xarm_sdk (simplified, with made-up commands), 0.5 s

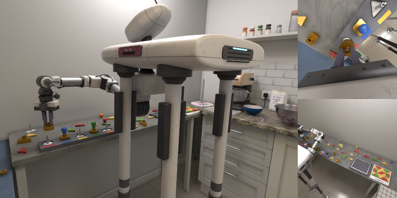R 564 365 995, 0 0 -100, -60 -80 0, 20. Base. Camera -514 539 1320, 76 -62 -19, -63 -78 2
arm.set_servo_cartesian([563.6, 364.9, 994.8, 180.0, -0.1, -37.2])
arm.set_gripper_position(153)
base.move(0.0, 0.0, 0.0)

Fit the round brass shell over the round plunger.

arm.set_servo_cartesian([559.2, 376.1, 975.0, 180.3, 0.1, -37.2])
arm.set_gripper_position(0)
base.move(-0.2, -0.1, 0.0)
